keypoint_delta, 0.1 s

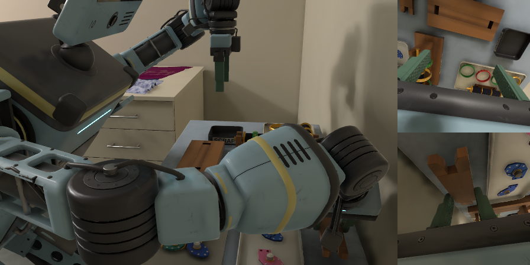R 225 378 596, 13 82 56, -98 1 20, 37. L 57 205 992, 0 100 0, 17 0 99, 110. Base. Camera 431, -1 33 95, 100 2 0

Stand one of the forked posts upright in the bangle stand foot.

R482466520486503499513489510 L500500500 B500500500
